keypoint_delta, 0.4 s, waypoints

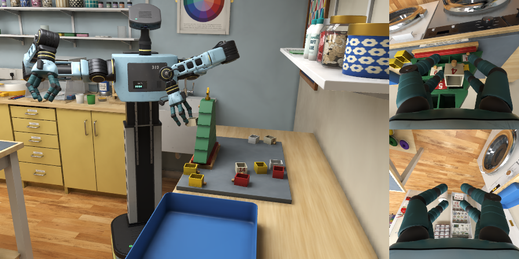R -548 237 1121, 1 91 -42, 100 0 2, 22, tips 18 -19 131, 19 20 131, -19 19 131, -19 -19 131. L -34 379 1359, 40 91 -15, 36 0 93, 48, tips 19 32 131, 19 -32 131, -19 -25 133, -19 26 133. Base. Camera 1417, 1 30 95, 100 -2 0

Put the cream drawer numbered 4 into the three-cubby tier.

R501500500494500500503500500r500500500 L516500498504499502501498494t500500500i500499500m500513497r500487497 B500500500
